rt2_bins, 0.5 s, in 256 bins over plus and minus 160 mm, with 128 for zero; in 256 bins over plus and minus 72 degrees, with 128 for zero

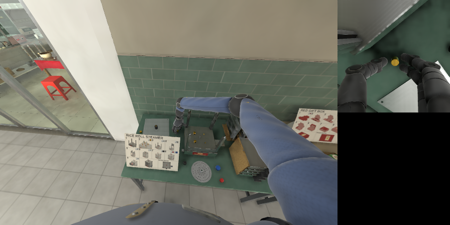R 824 -22 28, 0 1 -100, -76 65 1, 32, tips 0 -28 176, 15 27 178, -15 26 178. Base. Camera 140 4 979, 70 7 -72, 10 -100 0

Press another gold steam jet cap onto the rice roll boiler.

0 128 128 127 128 128 128 218 128 131 128 128 124 128 128 124 128 128 128 128
